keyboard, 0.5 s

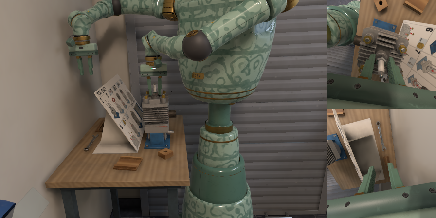R -346 164 1082, 0 100 0, -100 0 2, 30. L -48 255 1031, -1 100 0, -100 -1 -1, 29. Base. Camera 485, -1 31 95, 100 4 0

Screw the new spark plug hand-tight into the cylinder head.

L> r1 e4 x13
